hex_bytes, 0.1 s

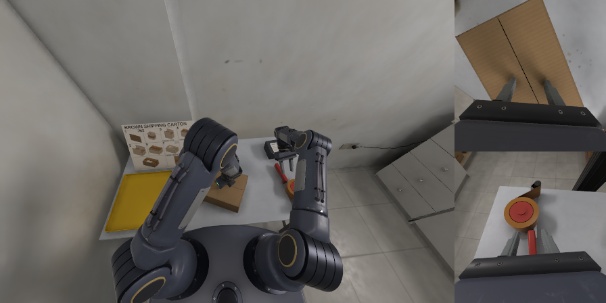R 347 762 449, 20 74 -64, -95 0 -30, 46. L -18 748 367, -17 97 20, 76 0 65, 59. Base. Camera 867, 0 79 61, 100 0 0

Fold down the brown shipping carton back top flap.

7637FF8AD7EB8018149CB800800800800800800755800800800
